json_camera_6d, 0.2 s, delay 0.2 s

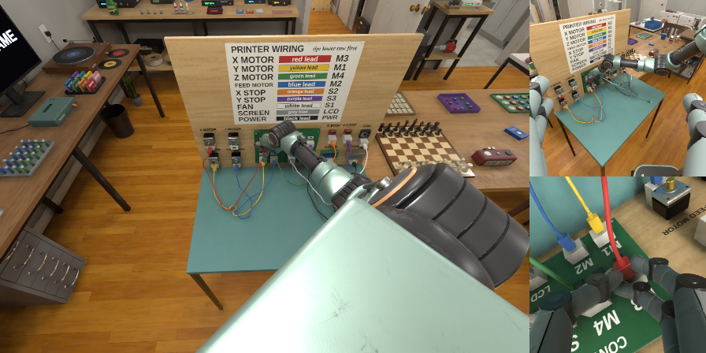R 4 -115 962, -23 8 97, -88 -45 -17, 0, tips 0 -4 142, 12 19 148, -12 2 141. L -352 31 221, 70 -33 63, 68 57 -46, 126, tips 0 75 145, 12 -74 147, -12 -74 147. Base. Camera 861, 0 -62 -78
{"right": {"position": [0.004, -0.115, 0.962], "rotation": [-0.418, 0.892, -0.173, -0.879, -0.446, -0.171], "gripper": 0.000, "thumb": [0.000, -0.004, 0.142], "index": [0.012, 0.019, 0.148], "middle": [-0.012, 0.002, 0.141]}, "left": {"position": [-0.352, 0.031, 0.221], "rotation": [0.211, -0.751, -0.625, 0.682, 0.571, -0.456], "gripper": 0.126, "thumb": [0.000, 0.075, 0.145], "index": [0.012, -0.074, 0.147], "middle": [-0.012, -0.074, 0.147]}, "base": [0.000, 0.000, 0.000]}

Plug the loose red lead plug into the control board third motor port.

{"right": {"position": [0.004, -0.117, 0.965], "rotation": [-0.421, 0.891, -0.169, -0.878, -0.447, -0.170], "gripper": 0.016, "thumb": [0.000, -0.022, 0.145], "index": [0.012, 0.030, 0.148], "middle": [-0.012, -0.003, 0.139]}, "left": {"position": [-0.352, 0.030, 0.222], "rotation": [0.211, -0.752, -0.625, 0.682, 0.571, -0.456], "gripper": 0.126, "thumb": [0.000, 0.075, 0.145], "index": [0.012, -0.074, 0.147], "middle": [-0.012, -0.074, 0.147]}, "base": [0.000, 0.000, 0.000]}
